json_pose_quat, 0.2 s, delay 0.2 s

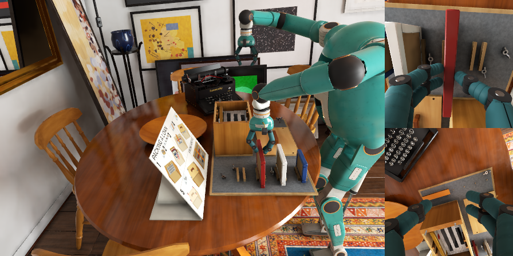R 439 -289 339, -1 -1 -100, -96 27 0, 50, tips 0 -34 145, 12 33 147, -12 33 147. L 432 290 138, 0 0 -100, 100 -2 0, 16, tips 0 17 145, 12 -15 147, -12 -16 146. Base. Camera 567 1273 736, 12 -89 -44, -99 -8 -9
{"right": {"position": [0.439, -0.289, 0.339], "rotation": [0.005, 0.603, -0.798, 0.002], "gripper": 0.050, "thumb": [0.000, -0.034, 0.145], "index": [0.012, 0.033, 0.147], "middle": [-0.012, 0.033, 0.147]}, "left": {"position": [0.432, 0.290, 0.138], "rotation": [0.001, 0.714, 0.701, -0.001], "gripper": 0.016, "thumb": [0.000, 0.017, 0.145], "index": [0.012, -0.015, 0.147], "middle": [-0.012, -0.016, 0.146]}, "base": [0.000, 0.000, 0.000]}

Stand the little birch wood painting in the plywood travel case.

{"right": {"thumb": [0.000, -0.035, 0.146]}, "left": {"position": [0.431, 0.289, 0.134], "rotation": [0.001, 0.713, 0.701, 0.000], "gripper": 0.000, "thumb": [0.000, -0.005, 0.135], "index": [0.012, 0.003, 0.139], "middle": [-0.012, 0.002, 0.139]}}
